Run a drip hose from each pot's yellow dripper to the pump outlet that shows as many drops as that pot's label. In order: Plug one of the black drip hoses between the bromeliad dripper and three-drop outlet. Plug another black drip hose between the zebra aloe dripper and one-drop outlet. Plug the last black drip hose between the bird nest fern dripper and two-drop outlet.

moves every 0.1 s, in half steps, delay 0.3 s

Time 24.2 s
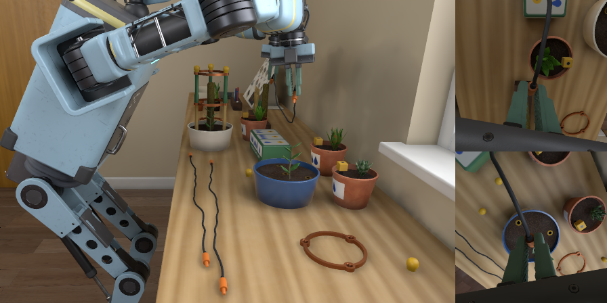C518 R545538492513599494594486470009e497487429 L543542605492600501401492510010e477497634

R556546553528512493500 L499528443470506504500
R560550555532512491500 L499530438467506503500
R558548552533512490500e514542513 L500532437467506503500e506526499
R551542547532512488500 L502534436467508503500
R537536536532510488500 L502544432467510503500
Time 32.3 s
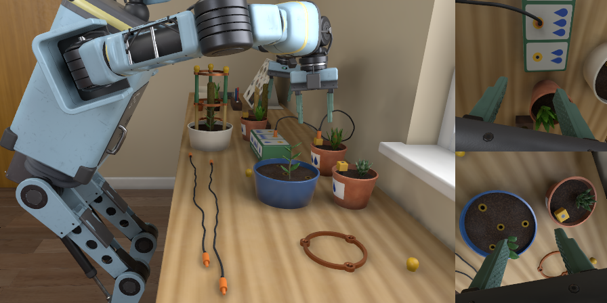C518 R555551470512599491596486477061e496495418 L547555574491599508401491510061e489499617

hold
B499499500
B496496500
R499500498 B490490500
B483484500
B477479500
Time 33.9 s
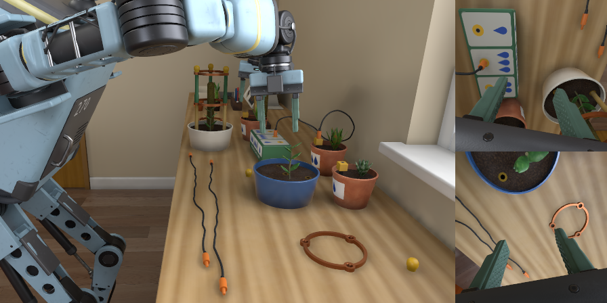C518 R526550439510599487597487478061e468495389 L518554546492599512401491508061e461498586

B479481500
B485486500
B491491500
hold
hold
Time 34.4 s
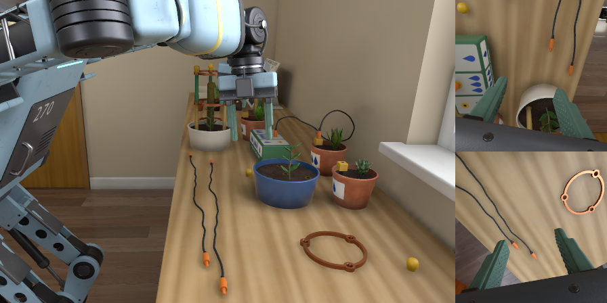C518 R512550424511599487597487478061e452495374 L503554531492599512401491508061e446497571

hold
hold
hold
hold
hold
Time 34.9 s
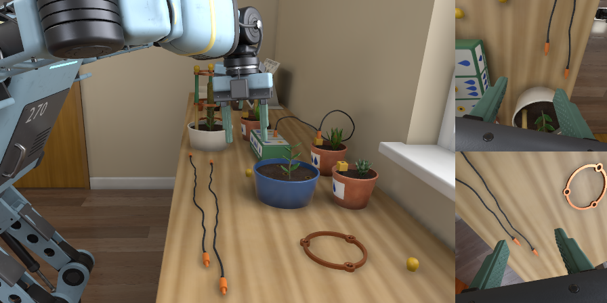C518 R509551422510599487597487478061e450495372 L501554528492599512401491508061e444497569

hold
R497508488496498500500 L497506499504498500500
R496520473490496503500 L493514500511498498500
R491536452482494506500 L487528498520496498500
R490548434474492506500 L485538497526494497500
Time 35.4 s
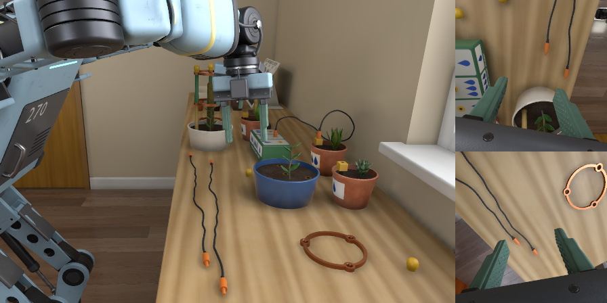C518 R509551421510599486597487478061e450495372 L501554528492599512401491508061e444498569

R487558422470490508500 L479544496530492496500
R487560418468488509500e496514486 L479546496533492497500
R485562419467488507500e498514489 L477550497533492497500
R484562421467490507500e500516493 L477554497533492497500
R482564425467490510500 L477560500533494497500
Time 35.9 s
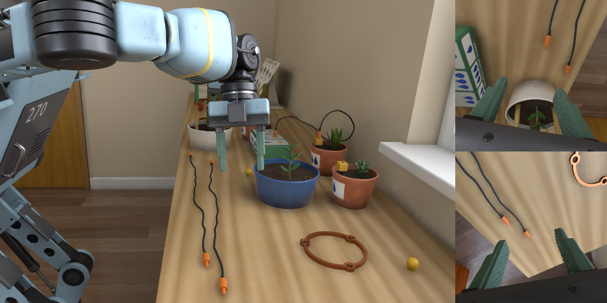C518 R506562405506594467599489488061e449498368 L496563528494594533400493501061e446499565

R482564429467488510500 L477564500533496497500e518524452
R483562436468488509500 L478566499530496496500
R486556444472490507500 L480558498527496496500
R487544459480492505500 L484544500520498498500
R492526475488494503500 L491528501512500500500
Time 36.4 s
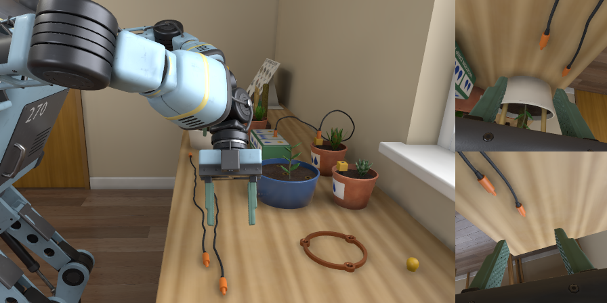C518 R501580384504580440600496502061e450504366 L490579527494580560400497494061e451504553

R496512489494498501500 L496514500506500499500
hold
hold
hold
R500514500500500500462 L502514499499500503461
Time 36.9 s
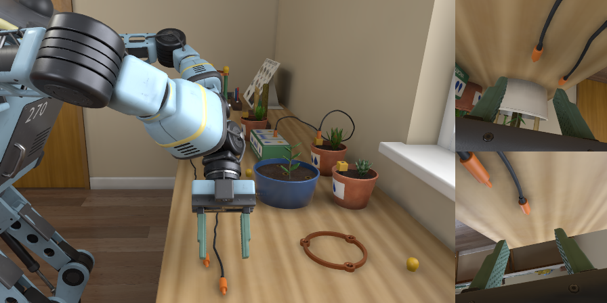C518 R499588376505571430600500507061e451509366 L487588527495571571400500492061e454511545

R500528500 L502528499
R498544501e503536501 L501544497
R498550501e502544499 L501552497
R499546498 L502546499
R500534500499498498500 L500534500
R500520500 L500520500
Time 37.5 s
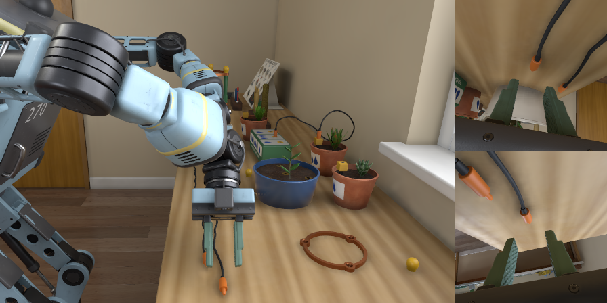C518 R499593376505571430600500507031e451513367 L487593527494571570400499492026e454515544

R500512500 L500512500
R500506500
hold
R500506500501500502477 L500504500498500501478
hold
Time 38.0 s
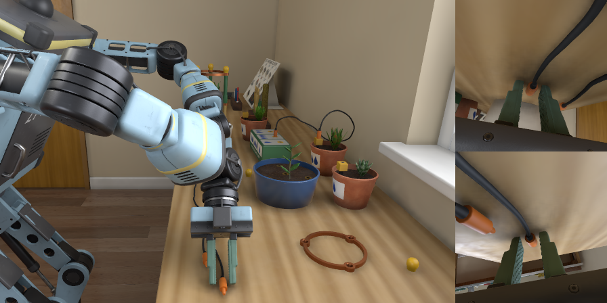C518 R499601376506570429600499508023e452519368 L487601527494571570400499492022e454521542

hold
hold
hold
hold
R500498500 L497496499
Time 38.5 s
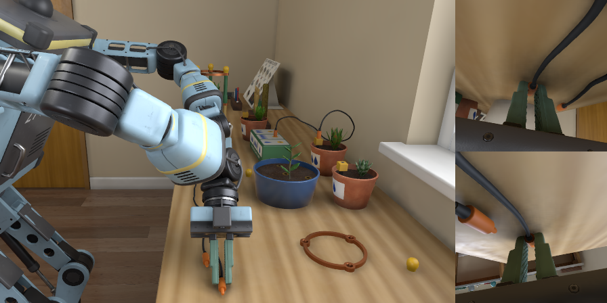C518 R499601376505570429600500507011e452519368 L487601527494571570400500492010e454521542

R498486501 L495484499
R496464500 L495464499e500470504
R493446504 L493446495
R499430505 L493430492
R505420509e492452493 L495420491
R512416512504502500500 L498414492501498497500
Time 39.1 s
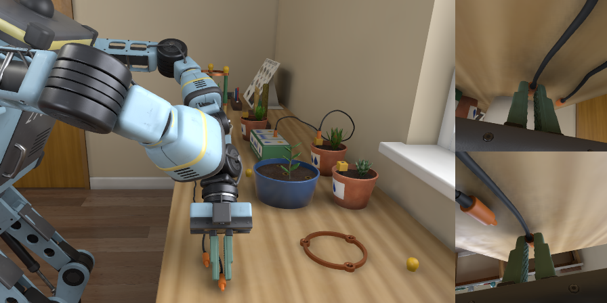C518 R498598377506571429600500508009e451517367 L487598526494571570400499492009e454517543

R515420517508502498500 L500414493500494496500
R513442518515504498500 L500428496498486492500
R509460520523506496500 L501440497495480484500
R508474521531508494500e492494486 L499452498495474480500e487446501
R505480525534508494500e480490474 L500456500494472478500e487446498
